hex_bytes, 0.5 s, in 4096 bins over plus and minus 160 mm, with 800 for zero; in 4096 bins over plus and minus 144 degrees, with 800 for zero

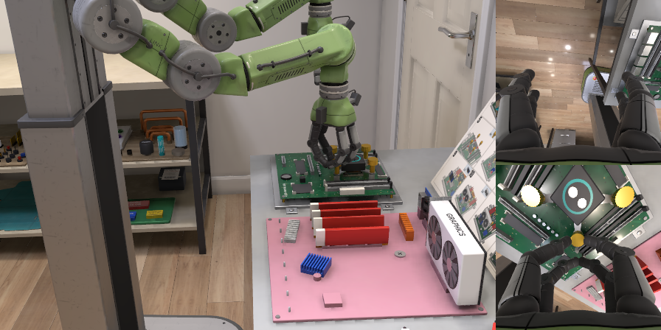R 162 521 1173, 0 100 0, 73 0 -68, 16, tips 18 -16 146, 18 15 145, -18 6 141, -18 -5 142. L 173 420 1534, 0 100 0, 6 0 -100, 126, tips 18 74 147, 18 -74 147, -18 -74 147, -18 74 147. Base. Camera 588, -2 41 91, 100 4 0

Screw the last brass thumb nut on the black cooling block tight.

86A73F801806815B2BFDE8057AB83880087285780087384E80078A8557FD8047FD800800800000800800800800800800800800800800800800800800800
